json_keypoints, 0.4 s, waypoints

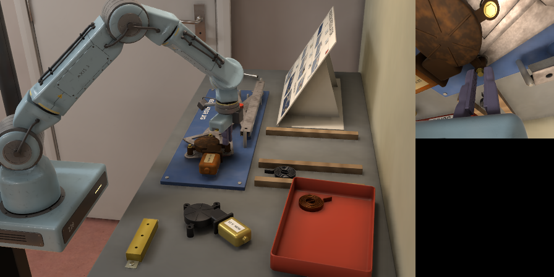R 540 287 55, 0 0 -100, 27 96 0, 12. Base. Camera 768 -1007 727, -19 87 -46, 98 20 -4
{"arm": {"points": [539.1, 286.6, 175.0, 535.3, 271.0, 55.0, 543.9, 302.2, 55.0]}, "base": [0.0, 0.0, 0.000]}

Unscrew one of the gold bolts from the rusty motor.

{"arm": {"points": [540.5, 285.0, 174.9, 534.3, 277.0, 54.9, 547.7, 292.4, 55.0]}}
